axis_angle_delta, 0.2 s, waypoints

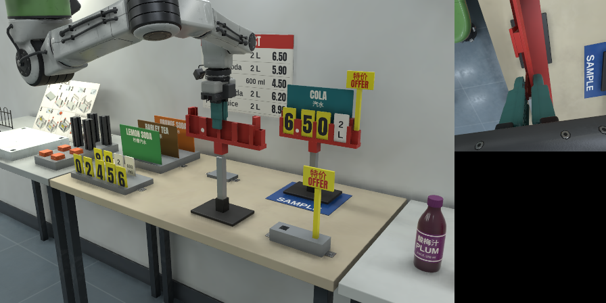R 690 -235 1098, 0 0 -100, 100 8 0, 11. Base. Camera -177 -1060 1389, 70 65 -30, 67 -74 -2

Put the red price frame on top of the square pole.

position: 0.0 0.0 -0.4; gripper: 0.0
base: 0.0 0.0 0.0
